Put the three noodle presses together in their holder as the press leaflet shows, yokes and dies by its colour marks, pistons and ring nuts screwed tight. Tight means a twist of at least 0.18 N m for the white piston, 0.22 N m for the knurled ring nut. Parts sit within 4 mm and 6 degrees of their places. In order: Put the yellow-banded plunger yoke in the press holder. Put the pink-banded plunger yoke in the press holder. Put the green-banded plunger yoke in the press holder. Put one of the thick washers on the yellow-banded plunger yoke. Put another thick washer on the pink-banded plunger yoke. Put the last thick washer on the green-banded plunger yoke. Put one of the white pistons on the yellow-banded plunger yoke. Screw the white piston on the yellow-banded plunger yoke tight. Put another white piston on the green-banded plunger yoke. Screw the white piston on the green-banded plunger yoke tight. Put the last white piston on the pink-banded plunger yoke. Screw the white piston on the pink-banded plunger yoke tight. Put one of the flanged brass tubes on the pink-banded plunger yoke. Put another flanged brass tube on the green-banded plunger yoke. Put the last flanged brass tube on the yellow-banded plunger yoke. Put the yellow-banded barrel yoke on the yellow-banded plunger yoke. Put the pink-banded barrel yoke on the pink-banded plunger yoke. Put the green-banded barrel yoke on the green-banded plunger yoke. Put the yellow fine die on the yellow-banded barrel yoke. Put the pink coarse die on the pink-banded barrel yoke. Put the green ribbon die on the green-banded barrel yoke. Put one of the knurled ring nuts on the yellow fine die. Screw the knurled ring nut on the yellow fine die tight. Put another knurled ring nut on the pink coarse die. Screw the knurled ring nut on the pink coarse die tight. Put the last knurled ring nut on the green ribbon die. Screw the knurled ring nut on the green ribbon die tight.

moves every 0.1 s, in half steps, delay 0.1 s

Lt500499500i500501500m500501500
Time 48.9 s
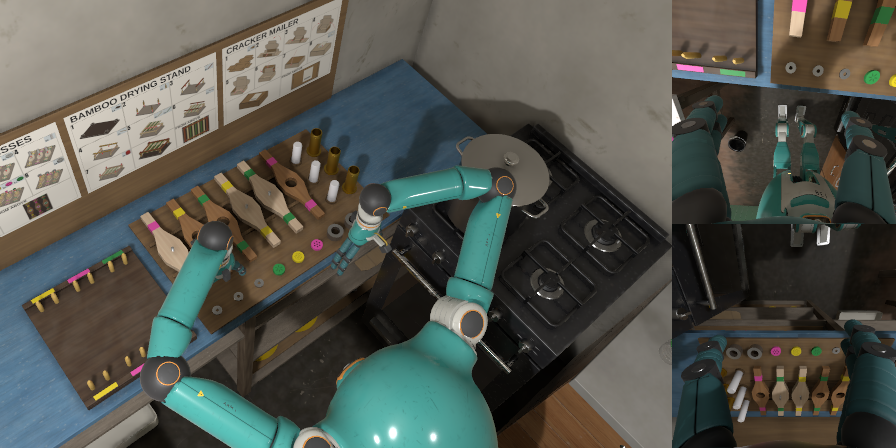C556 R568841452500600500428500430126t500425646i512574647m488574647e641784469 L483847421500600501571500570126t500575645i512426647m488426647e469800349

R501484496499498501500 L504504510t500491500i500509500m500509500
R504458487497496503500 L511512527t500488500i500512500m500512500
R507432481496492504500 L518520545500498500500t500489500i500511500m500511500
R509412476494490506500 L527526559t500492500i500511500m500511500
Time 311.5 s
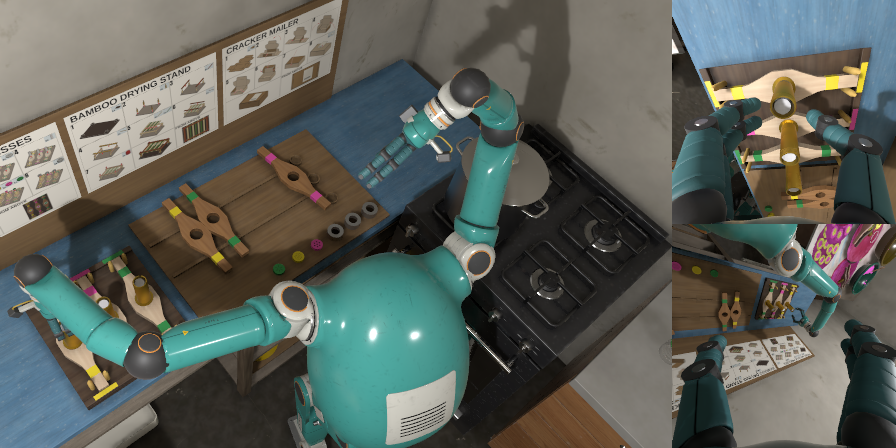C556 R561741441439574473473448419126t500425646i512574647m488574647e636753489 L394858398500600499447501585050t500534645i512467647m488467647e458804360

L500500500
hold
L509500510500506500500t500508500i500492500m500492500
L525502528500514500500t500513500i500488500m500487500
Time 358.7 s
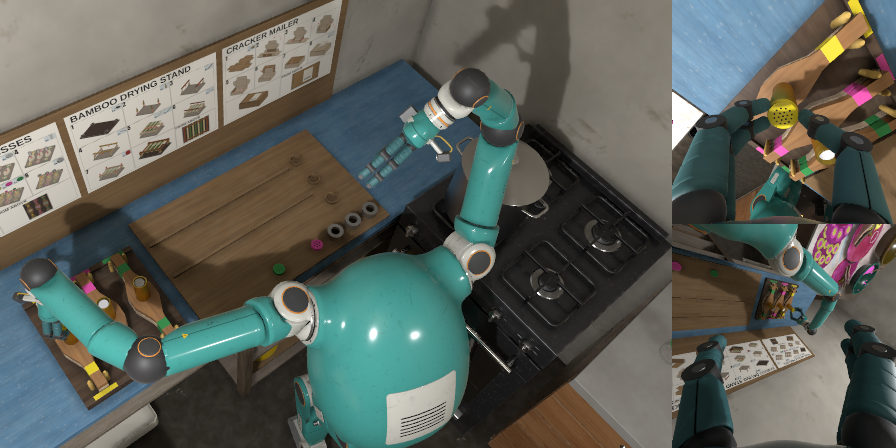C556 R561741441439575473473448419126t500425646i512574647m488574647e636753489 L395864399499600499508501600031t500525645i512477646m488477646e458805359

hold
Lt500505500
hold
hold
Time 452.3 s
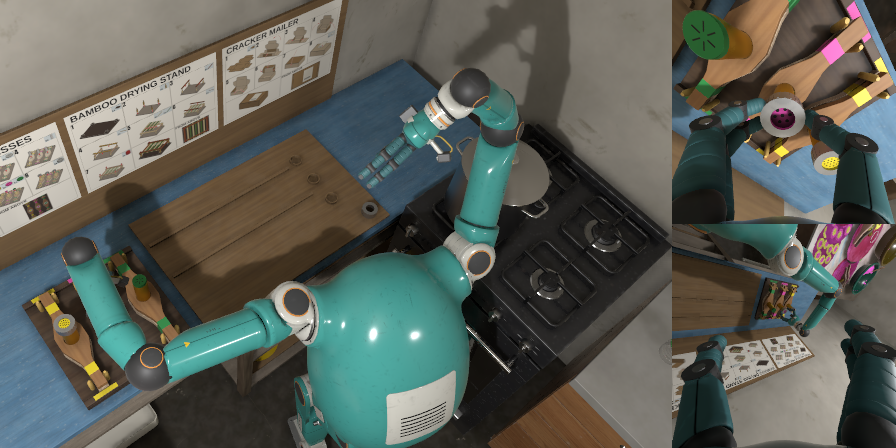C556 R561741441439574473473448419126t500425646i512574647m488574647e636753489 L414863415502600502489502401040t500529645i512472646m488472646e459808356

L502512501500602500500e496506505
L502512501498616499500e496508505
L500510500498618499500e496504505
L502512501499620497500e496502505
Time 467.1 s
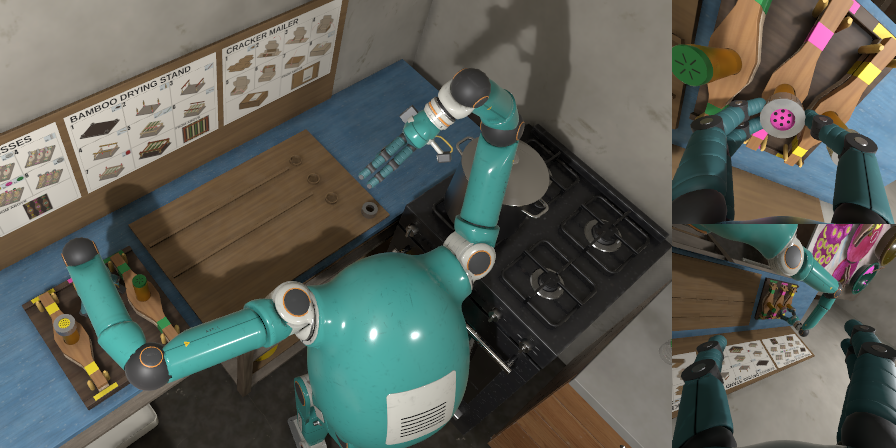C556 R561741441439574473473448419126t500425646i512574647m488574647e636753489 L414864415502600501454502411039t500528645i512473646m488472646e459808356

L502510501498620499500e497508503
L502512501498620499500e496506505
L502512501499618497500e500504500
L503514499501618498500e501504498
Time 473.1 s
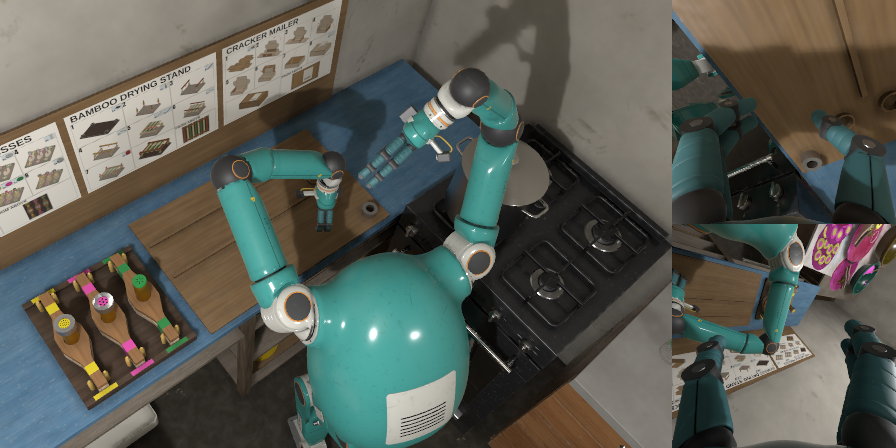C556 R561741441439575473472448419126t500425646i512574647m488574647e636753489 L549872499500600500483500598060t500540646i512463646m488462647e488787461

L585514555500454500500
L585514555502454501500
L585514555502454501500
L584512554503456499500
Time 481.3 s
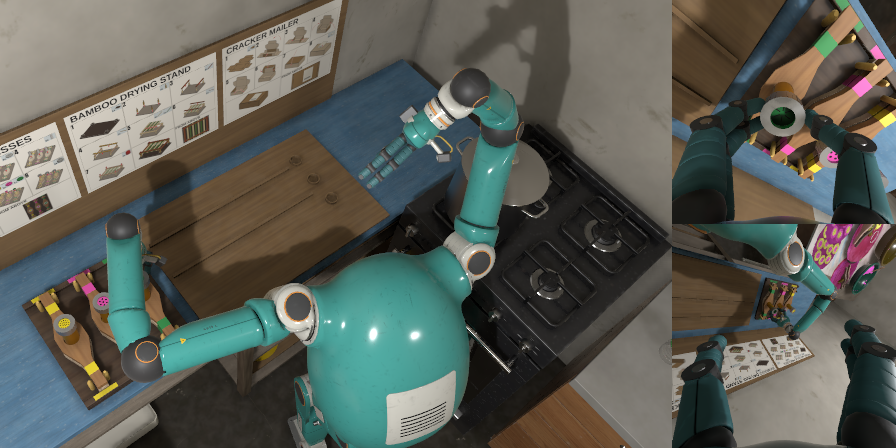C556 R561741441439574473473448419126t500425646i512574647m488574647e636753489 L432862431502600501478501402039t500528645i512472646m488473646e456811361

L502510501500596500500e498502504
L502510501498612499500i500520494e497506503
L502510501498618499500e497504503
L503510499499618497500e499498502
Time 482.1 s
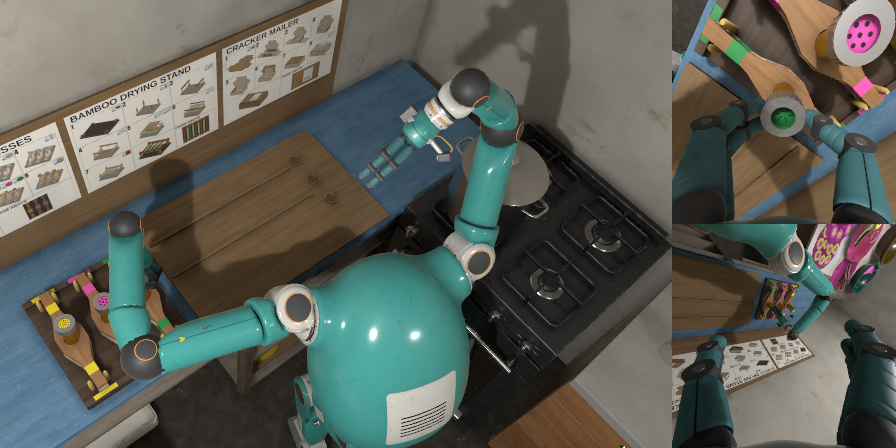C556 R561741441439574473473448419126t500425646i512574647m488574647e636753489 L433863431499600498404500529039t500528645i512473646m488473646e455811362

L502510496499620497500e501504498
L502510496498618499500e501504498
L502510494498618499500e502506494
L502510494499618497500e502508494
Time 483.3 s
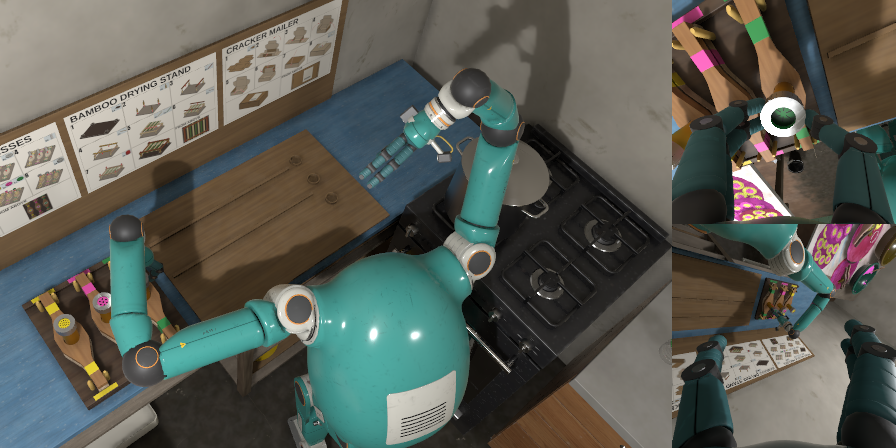C556 R561741441439574473473448419126t500425646i512574647m488574647e636753489 L433863431499600502599501515039t500529645i512473646m488473646e456814360

L494510498500618500500e500504500
L496510498498616499500e499500502
L496510500498612499500e498494504
L496510500500600500500e499490502
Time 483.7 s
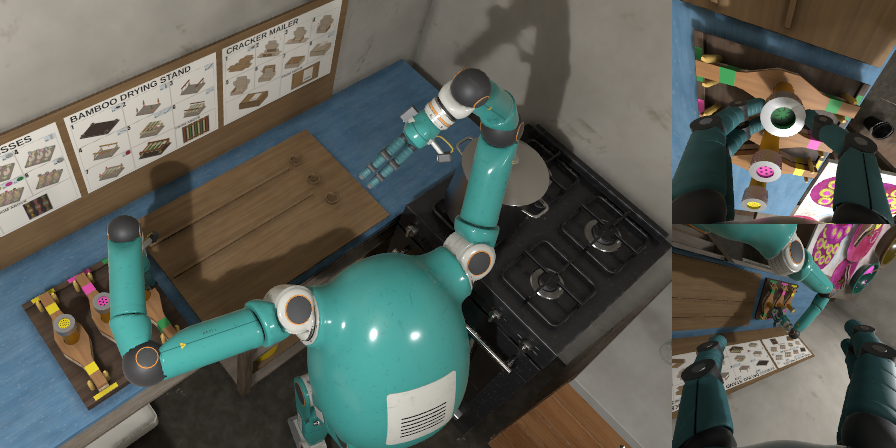C556 R561741441439574473473448419126t500425646i512574647m488574647e636753489 L433863431501600502575501433039t500528645i512473646m488473646e456815360

L496510500500562500500e500492500
L496510500500522500500e500498500
hold
hold
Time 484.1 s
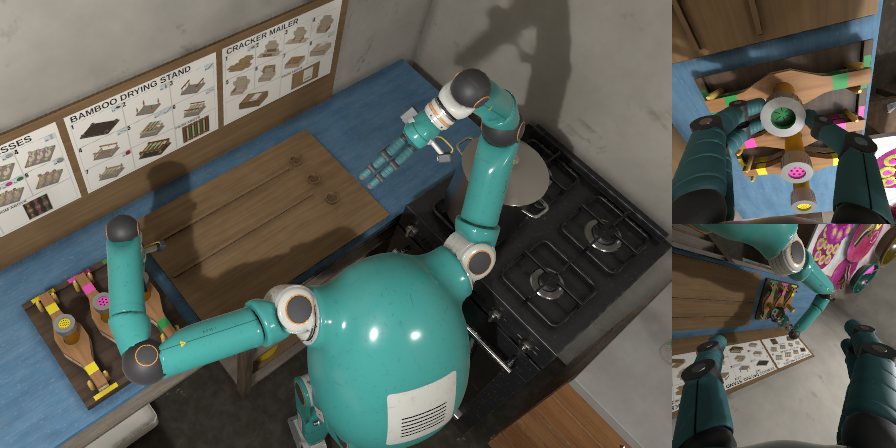C556 R561741441439574473473448419126t500425646i512574647m488574647e636753489 L433863431501600502545501411039t500529645i512473646m488473646e456813360

L498504499t500480494i500515497m500514497
L498498499t500493498i500505499m500505499
L497498501500498500500t500501500i500499500m500499500
L497500501499496502500t500502500i500498500m500498500
L500500500499482502500t500503500i500497500m500497500
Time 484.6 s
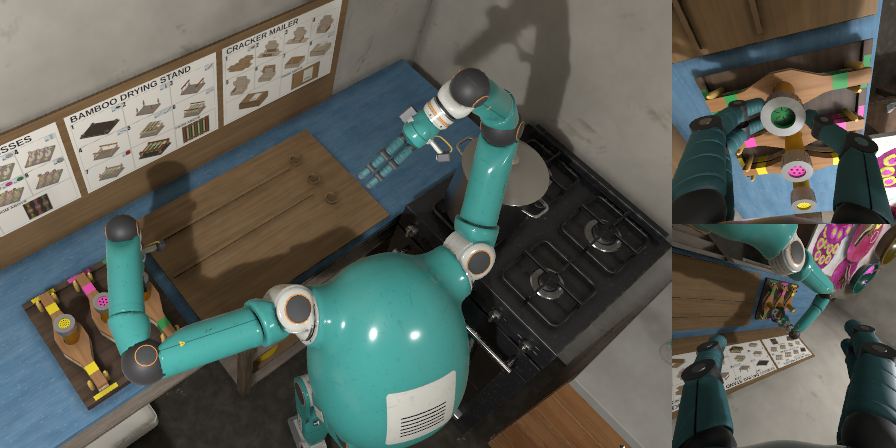C556 R561741441439575473473448419126t500425646i512574647m488574647e636753489 L432863431502600502545501411041t500530645i512471647m488472646e456813360

L500500500500462500500t500503500i500496500m500496500
L500500500500428500500t500503500
L501500498500398500500e502502496
L503500499500386500500
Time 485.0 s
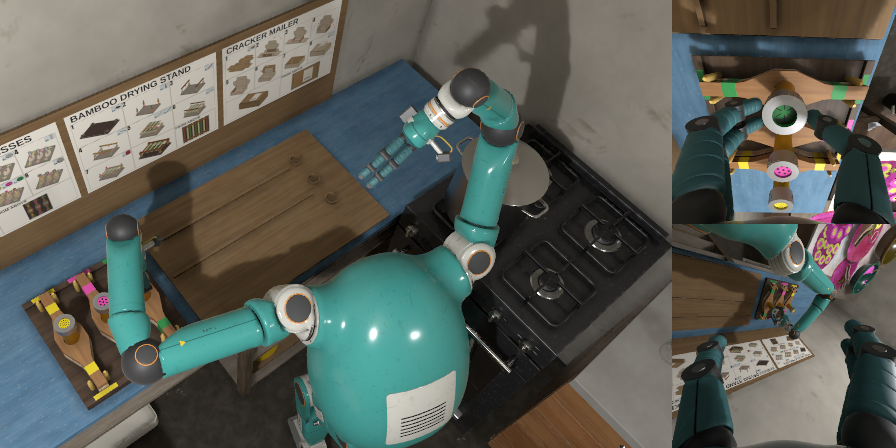C556 R561741441439575473473448419126t500425646i512574647m488574647e636753489 L432863431501600502571501430049t500534645i512468647m488468646e456812360

L502500501500382500500e501502498
L500500500499382502500m500499500
L500500500499384502500i500499500
L502500501500382500500e500496500
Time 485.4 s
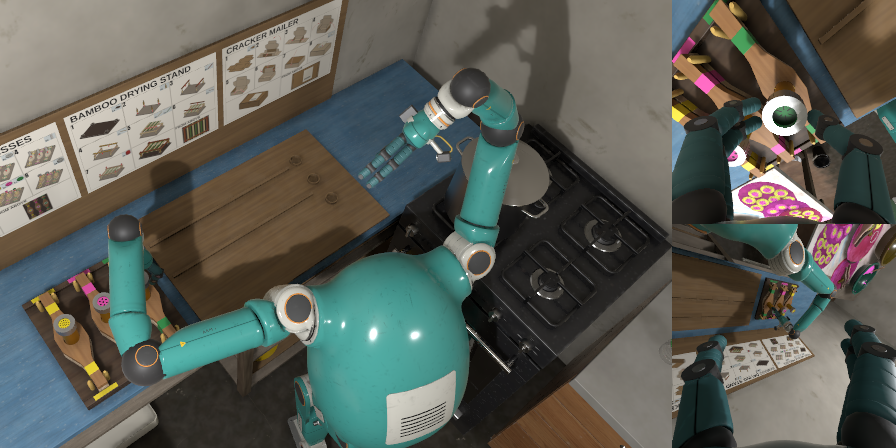C556 R561741441439574473473448419126t500425646i512574647m488574647e636753489 L432863431499600502599501510050t500534645i512467647m488467646e456812360

L502500501500382500500
L500500500500384500500e499498502
L502502501499382502500
L502500501499382502500e498496504
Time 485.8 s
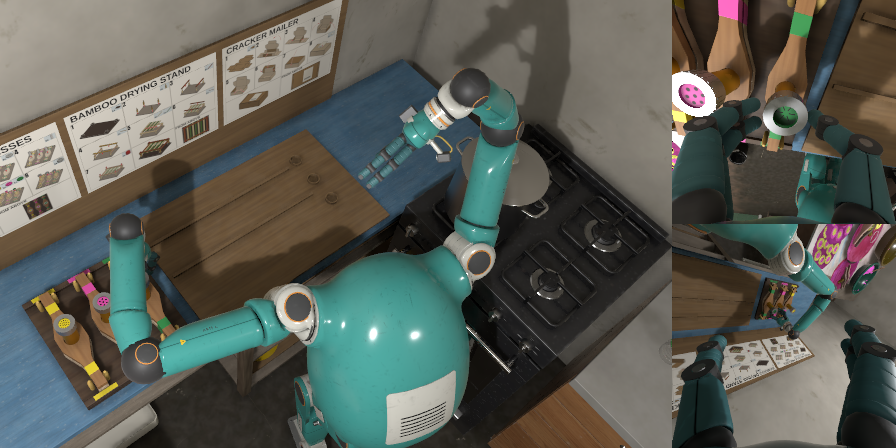C556 R561741441439574473473448419126t500425646i512574647m488574647e636753489 L433863431498600500554501584051t500535645i512466647m488467646e456811360

L500500500500382500500
L499500502500382500500e498498506
L499502502500382500500
L499500502499382502500
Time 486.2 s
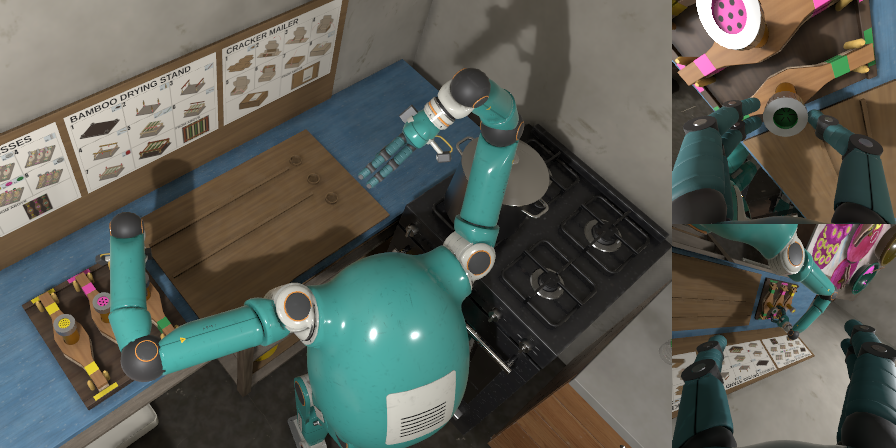C556 R561741441439574473473448419126t500425646i512574647m488574647e636753489 L433863431499600499468501595051t500535645i512466647m488467646e456810361

L499500502499382502500e498496504
L499500502500382500500
L498500499500382500500
L498500499500382500500e500500500
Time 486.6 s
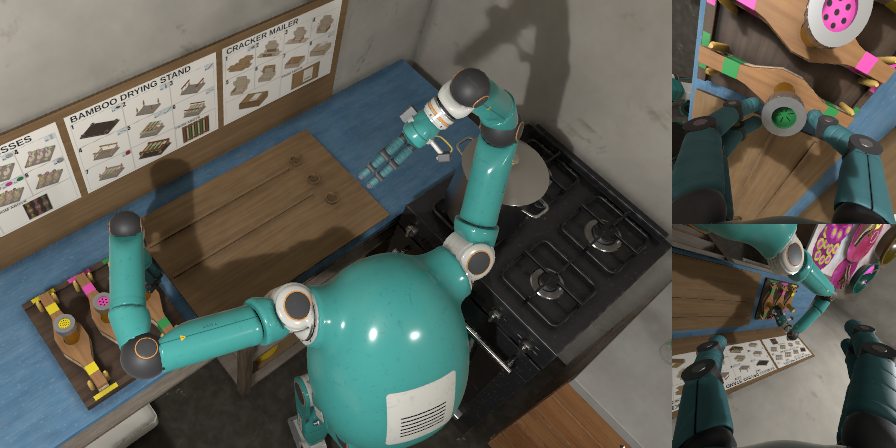C556 R561741441439574473473448419126t500425646i512574647m488574647e636753488 L433863431500600498406501534051t500535645i512466647m488467646e455809362

L500500500500384500500
L500500500500382500500e501500498
L498502499500382500500
L498500499500390500500e501502498
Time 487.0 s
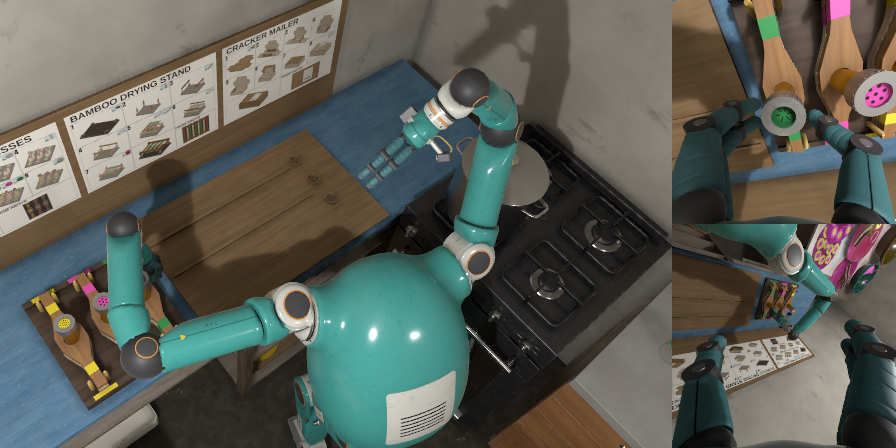C556 R561741441439575473473448419126t500425646i512574647m488574647e636753489 L432863431502600499415501448051t500535645i512466647m488467646e456809362

L498500499498402499500
L500500500500442500500
L500500500500480500500
L500500500
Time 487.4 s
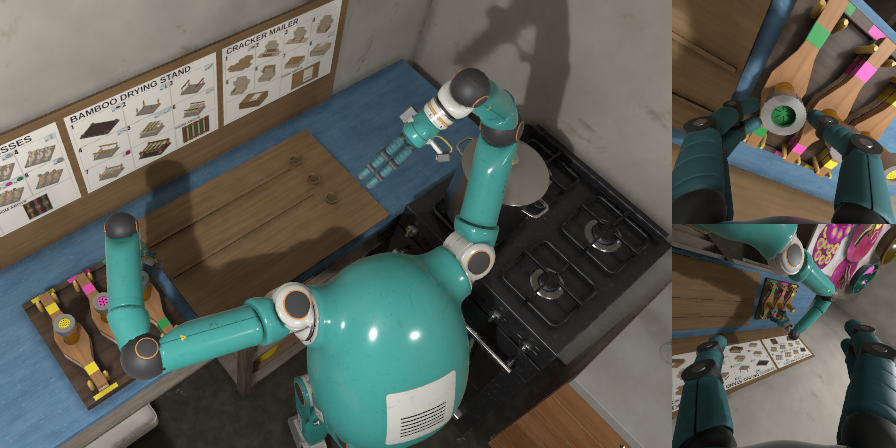C556 R561741441439575473473448419126t500425646i512574647m488574647e636753489 L432863431502600500466501406051t500535645i512466647m488467646e456809361

hold
Lt500496500i500504500m500504500
Lt500495500i500505500m500505500
Lt500495500i500505500
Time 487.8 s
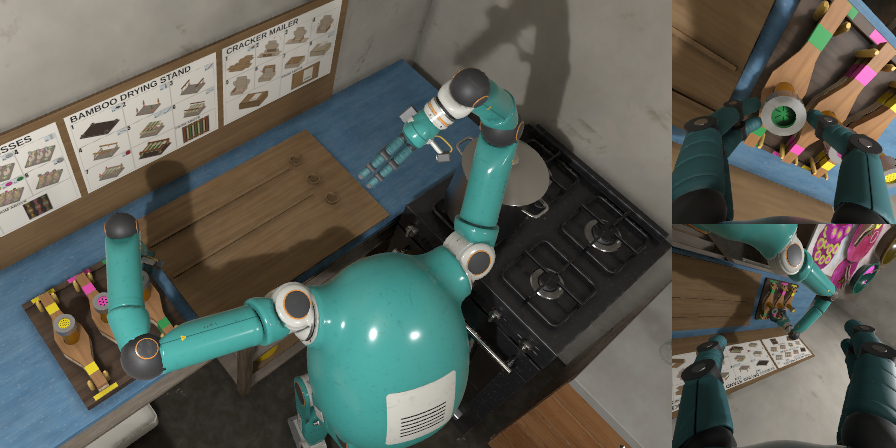C556 R561741441439575473473448419126t500425646i512574647m488574647e636753489 L432863431502600500468501405048t500533645i512468647m488468646e456809361

Lt500498500i500505500m500505500
Lt500501500i500501500m500505500
Lt500499500m500501500
Lt500489497i500507498m500506498
Lt500479494i500514496m500512496
L500500500500504500500t500474491i500519495m500518495
L500502500500518500500i500519495m500518495
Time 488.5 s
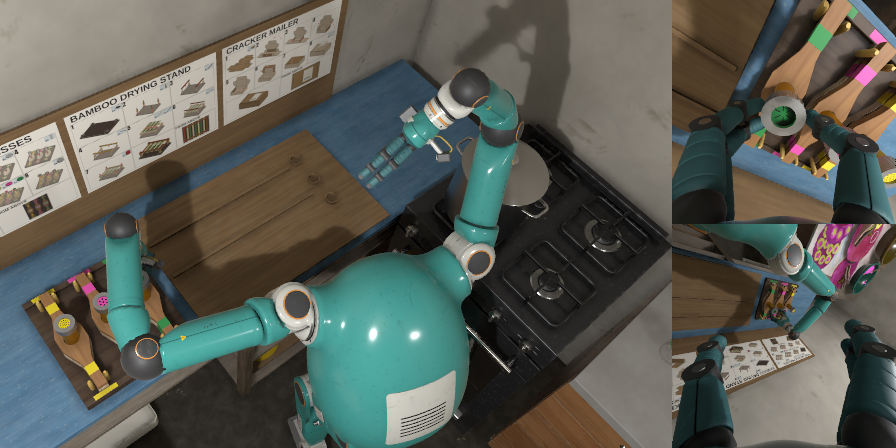C556 R561741441439575473473448419126t500425646i512574647m488574647e636753489 L432863431502600500468501405040t500529645i512472646m488473646e456809361

L500506500500538500500i500520494m500519494
L502508501500572500500e497506501
L502512501500602500500e497508501
L503512499500614500500e499502502
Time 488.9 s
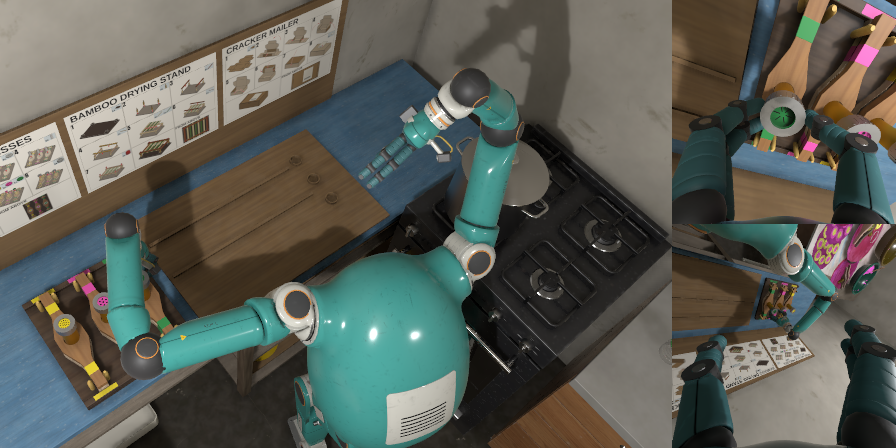C556 R561741441439575473473448419126t500425646i512574647m488574647e636753489 L432863431502600500440501420039t500528645i512472646m488473646e456809362

L503510499498618499500e499502502
L501510498498618499500e499502502
L502510496499620497500e500502500
L502510496498620499500e501502498
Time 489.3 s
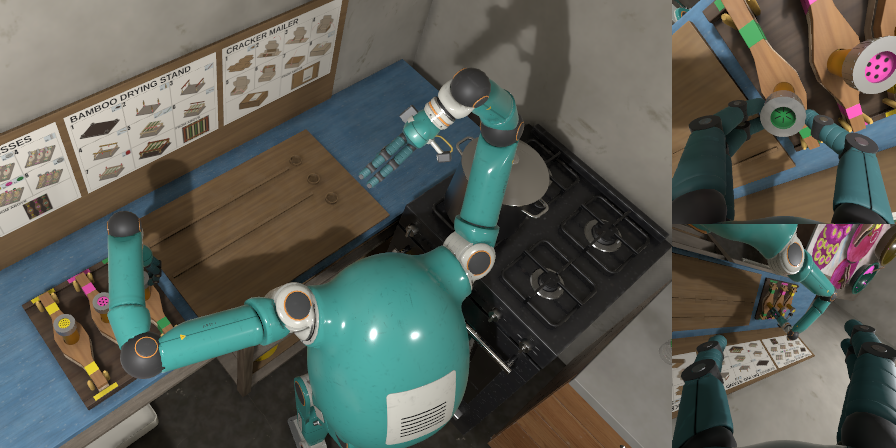C556 R561741441439574473473448419126t500425646i512574647m488574647e636753489 L432863432501600499400501494039t500529645i512472646m488473646e455809362

L502510496498618499500e501502498
L502510494498618499500e502504494
L500510494499620497500e502504494
L500510494499620497500e503506493
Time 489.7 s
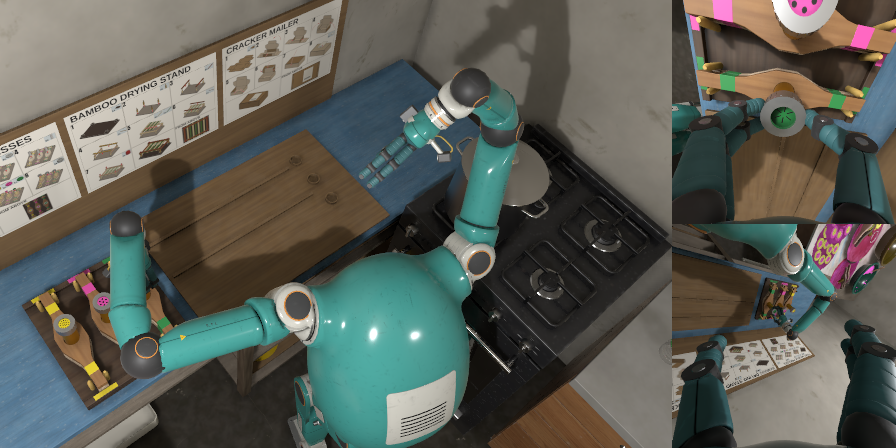C556 R561741441439574473473448419126t500425646i512574647m488574647e636753489 L433863432499600498434500575039t500529645i512472646m488473646e455810362

L500510494498616499500e503506493
L499510493498618499500e503506493
L498510495499618497500e501510492
L498510495498618499500
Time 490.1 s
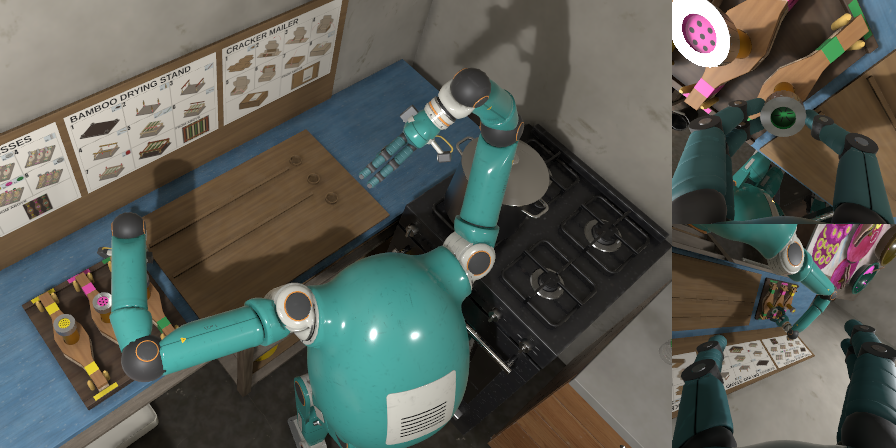C556 R561741441439574473473448419126t500425646i512574647m488574647e636753488 L433863431498600500518501598039t500529645i512472646m488473646e456811361

L498510495500620500500
L497510497498620499500e502508494
L497510497498618499500e501508498
L496510498499616497500e501504498
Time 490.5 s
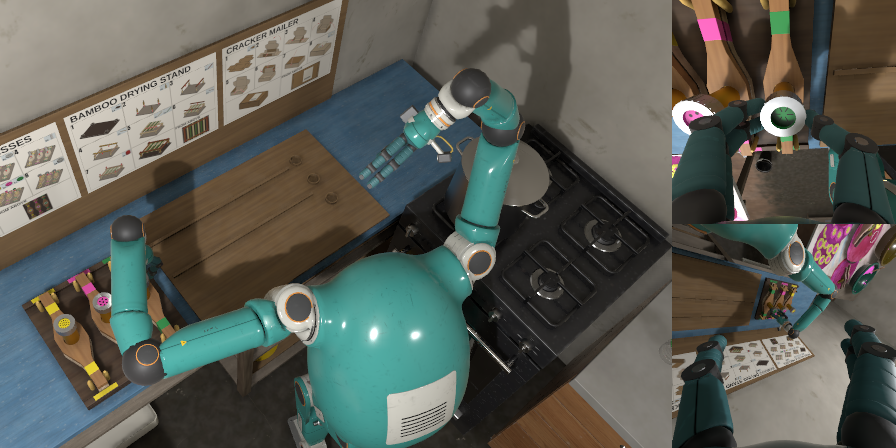C556 R561741441439574473473448419126t500425646i512574647m488574647e636753489 L433863431498600501588501547039t500529645i512472646m488473646e456812360

L496510498499618497500e500502500
L496510498500620500500e500504500
L497510501500618500500e500500500
L497510501500612500500e498500504
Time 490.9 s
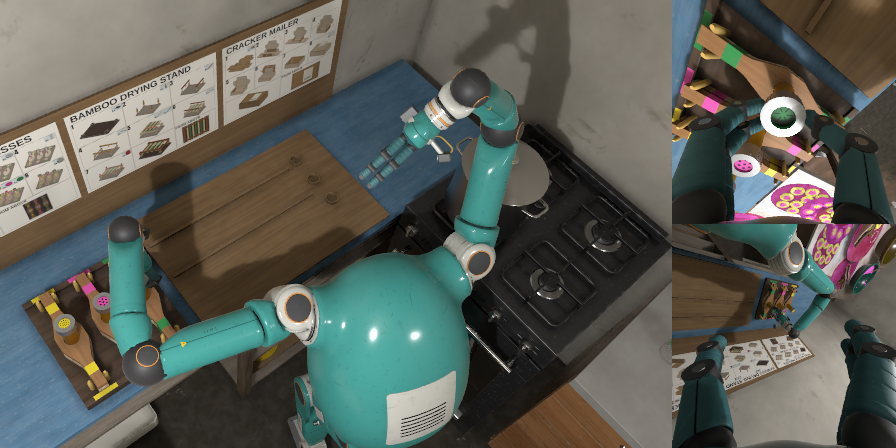C556 R561741441439574473473448419126t500425646i512574647m488574647e636753489 L433864431500600502592501461039t500529645i512473646m488473646e456813360

L497510501498598499500e496504505
L497510501498560499500e497504503
L499510502500522500500e501500498
L500510500
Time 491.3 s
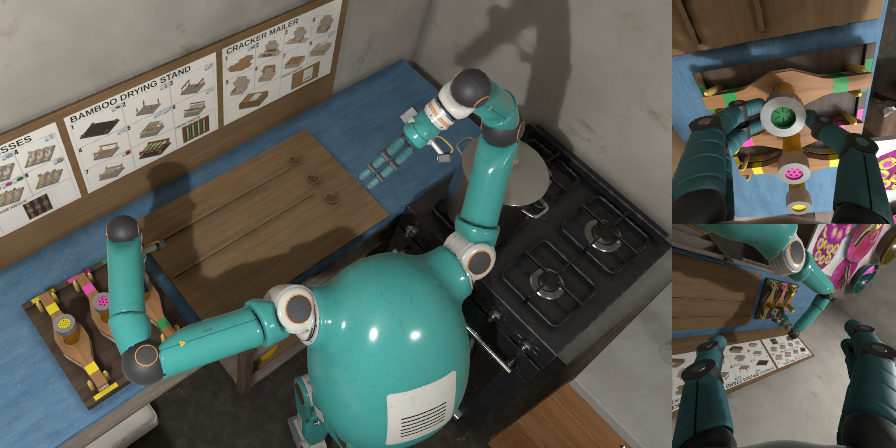C556 R561740441439574473473449419126t500425646i512574647m488574647e636752489 L432864431501600502547501412039t500529645i512473646m488474646e456813360

hold
Lt500481494i500514497m500514497
L500502500t500493498i500505499m500505499
L500498500t500501500i500499500m500499500
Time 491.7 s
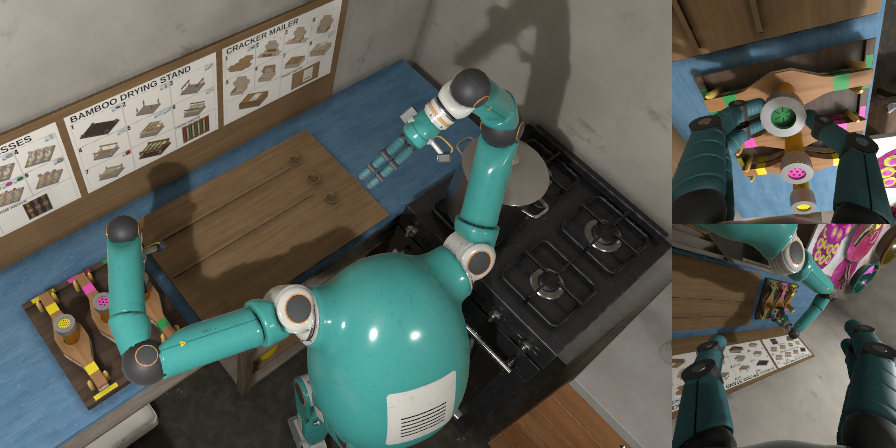C556 R561741441439574473473448419126t500425646i512574647m488574647e636753489 L432864431501600502546501411039t500529645i512473646m488474646e456813360

L499498502t500502500i500498500m500498500
L500498500500496500500t500503500i500497500m500497500
L500498500500480500500i500497500m500497500
L500500500500460500500t500502500
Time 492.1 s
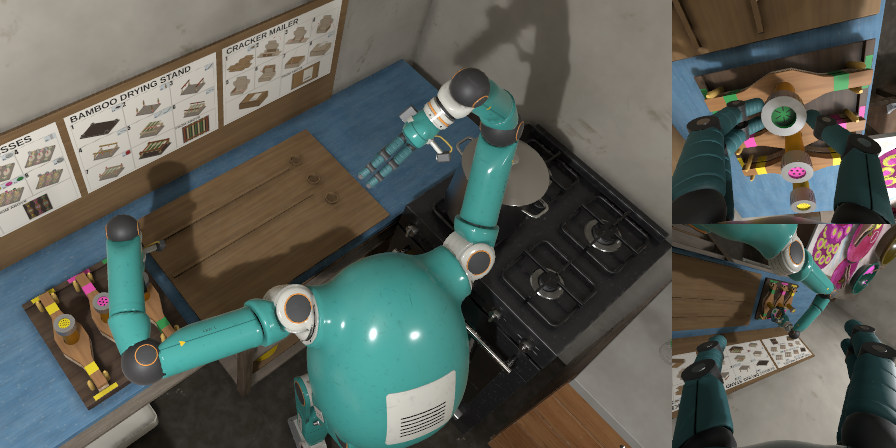C556 R561741441439575473473448419126t500425646i512574647m488574647e636753489 L432863431501600502547501412045t500532645i512470646m488471646e456813360

L500500500500428500500i500498500m500497500
L501500498500398500500i500498500e501502498
L503500499500386500500m500498500
L502500501500382500500t500501500e500500500
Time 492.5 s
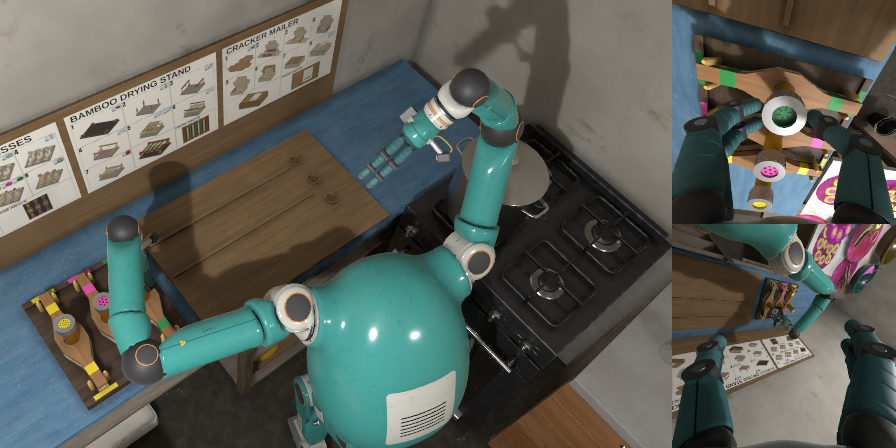C556 R561741441439575473473448419126t500425646i512574647m488574647e636753489 L432863431500600502585501447049t500534645i512468646m488468646e456812360

L500502500500384500500m500499501
L500502500500382500500e500498500
L503500499500382500500
L502500501499380502500e498496504
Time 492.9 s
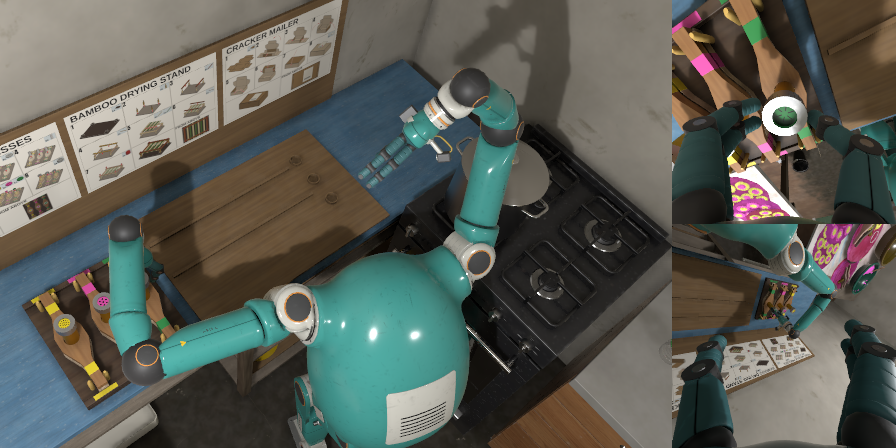C556 R561741441439575473473448419126t500425646i512574647m488574647e636753489 L432863431499600502595501532051t500535645i512467646m488466647e456812360

L502500501497382501500
L501500503500384500500e498496506
L500500500500384500500
L500500500500384500500e498498504
